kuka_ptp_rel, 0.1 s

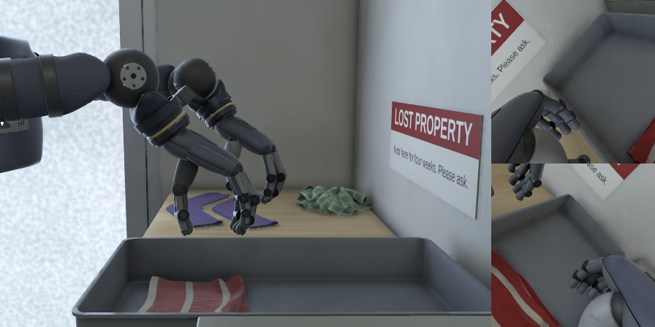R joints 83 49 -79 87 80 -59 8, 639 -220 159, 0 -1 -100, 85 52 0, 52, tips 15 14 124, 21 81 125, 4 81 125, -13 81 122, -27 82 110. L joints 88 13 -87 81 52 -80 73, 633 -16 158, 0 0 -100, -100 -3 0, 34, tips 15 -23 124, 21 -71 125, 4 -73 125, -12 -72 122, -28 -74 109. Torso joints 650. Base. Camera 898 -902 355, -29 94 -15, 96 30 0

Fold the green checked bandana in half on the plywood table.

R: PTP_REL {A1 -0.01, A2 0.38, A3 -0.11, A4 3.10, A5 -1.56, A6 -0.49, A7 3.14}
R: GRIP(52.2)
L: PTP_REL {A1 -0.40, A2 3.47, A3 0.47, A4 2.05, A5 0.11, A6 0.62, A7 -1.37}
L: GRIP(31.5)
L: SET_middle({middle_x 0.1, middle_y 1.1, middle_z -0.5})
